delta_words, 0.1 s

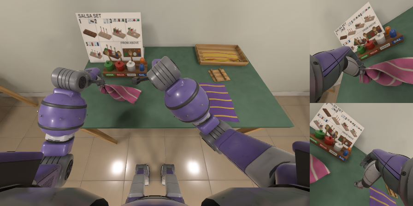R 10 365 349, 0 97 23, 0 -23 97, 55, tips 15 12 124, 21 82 125, 4 81 125, -13 82 122. L -279 426 363, -2 99 15, 18 16 -97, 0, tips 14 -41 125, 21 -52 126, 4 -50 125, -12 -47 121. Base. Head 0 60. Camera 551, 0 87 50, 100 0 0

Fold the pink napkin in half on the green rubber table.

R left 12 down 9 near 3 tipnear 1 close 1t500500500i500500500m500500500r500500500 L left 13 down 8 near 1 cw 5 open 1t505469486i498521490m501508496r500500500 B500500500
